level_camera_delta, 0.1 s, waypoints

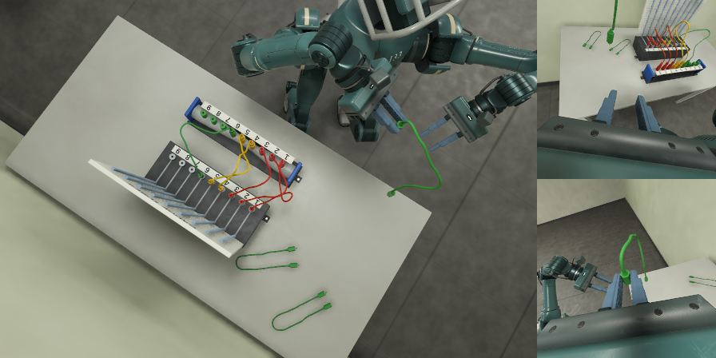R 253 641 198, 71 47 -53, -60 0 -80, 15. L 427 861 217, -66 62 -42, -54 -1 84, 34. Base. Camera 1187, 0 99 13, 100 0 0

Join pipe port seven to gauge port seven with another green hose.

R499500501500500500485 L499500500500500500501 B459436502
